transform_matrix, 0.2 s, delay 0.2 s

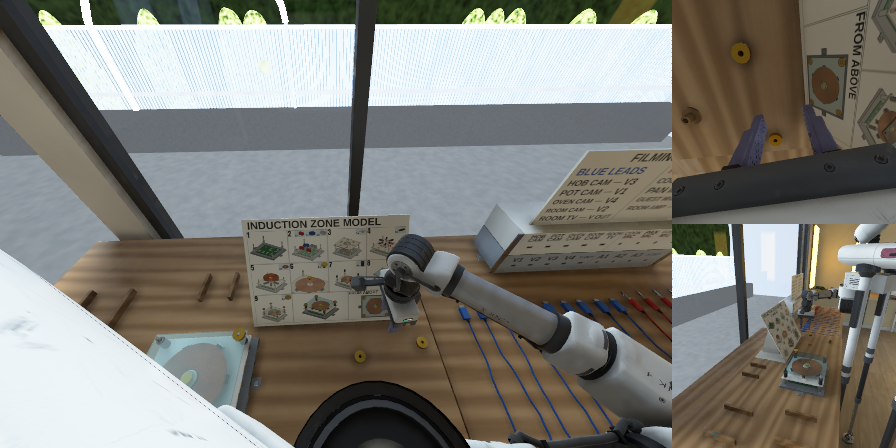R 521 26 101, -1 0 -100, 83 56 -1, 44. Base. Camera 245 36 632, 66 32 -68, 44 -90 0
matrix: -0.563 0.827 -0.012 0.521 0.827 0.563 -0.003 0.026 0.004 -0.011 -1.000 0.101; gripper: 0.044
base: 0.000 0.000 0.000

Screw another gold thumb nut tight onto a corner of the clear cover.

matrix: -0.822 0.570 -0.012 0.535 0.570 0.822 -0.002 -0.054 0.008 -0.008 -1.000 0.073
